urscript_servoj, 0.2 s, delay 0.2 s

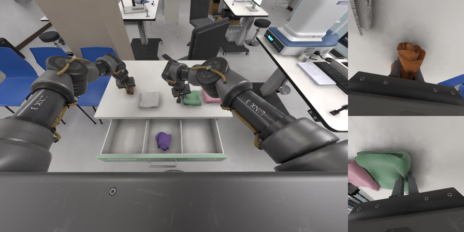R joints 84 -15 -128 39 -68 2 -35, 659 -73 823, 26 -28 -92, -6 95 -31, 11. L joints 83 17 -121 42 -47 4 -42, 742 322 818, 34 8 -94, -23 97 0, 22. Torso joints 753. Base. Camera 118 0 1435, 53 0 -85, 0 -100 0
servoj([1.4589, -0.2699, -2.2420, 0.6734, -1.1833, 0.0357, -0.6146]) # right
rq_move(229) # right
servoj([1.4524, 0.2996, -2.1134, 0.7383, -0.8272, 0.0740, -0.7274]) # left
rq_move(205) # left
set_torso([0.753])
set_base([0.000, 0.000, 0.0000])

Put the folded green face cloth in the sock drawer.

servoj([1.4589, -0.2586, -2.2394, 0.6837, -1.1807, 0.0325, -0.6169]) # right
rq_move(242) # right
servoj([1.4504, 0.2948, -2.1151, 0.7288, -0.8280, 0.0782, -0.7285]) # left
rq_move(213) # left
set_base([0.000, 0.000, -0.0001])
